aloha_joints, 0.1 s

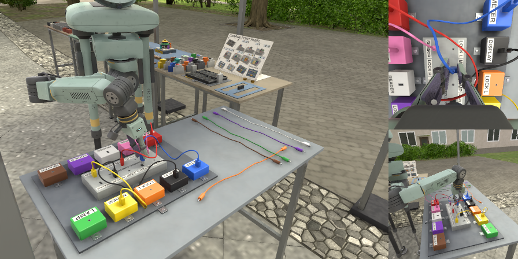R joints 64 97 -78 108 -64 92 117, 660 -11 96, -10 26 -96, 94 35 0, 17. Torso joints 617. Base. Camera 1501 -171 628, -82 34 -46, 37 93 3
[1.122, 1.701, -1.362, 1.893, -1.125, 1.599, 2.037, 0.14, 0.617, 0.000, 0.000, 0.000]

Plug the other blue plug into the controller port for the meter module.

[1.125, 1.691, -1.363, 1.881, -1.116, 1.604, 2.024, 0.07, 0.617, 0.000, 0.000, 0.000]
